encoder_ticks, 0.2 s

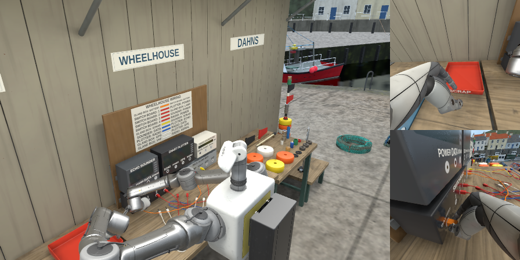R joints 80 -1 -84 30 -140 86 -21, 781 3 45, 60 -2 -80, -3 -100 1, 0, tips 17 40 133, 17 64 135, 7 48 68, -11 47 60. L joints 103 109 -110 131 -116 41 -90, 489 357 253, 18 -38 -91, -90 -43 0, 16, tips 15 -28 134, 16 -74 136, 6 -47 80, -11 -43 71. Torso joints 784. Base. Camera -448 836 1168, 61 -69 -38, -76 -65 -3
2961,2039,1087,2387,455,3028,1811,0,17,40,133,17,64,135,7,48,68,-11,47,60,3217,3290,796,3534,730,2514,1026,16,15,-28,134,16,-74,136,6,-47,80,-11,-43,71,784,0,0,2048

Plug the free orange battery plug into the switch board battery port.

2962,2029,1091,2358,451,3014,1798,0,19,76,114,25,26,113,7,48,68,-11,47,60,3217,3288,795,3531,731,2512,1026,16,15,-28,134,16,-74,135,6,-47,80,-11,-43,71,784,0,0,2048
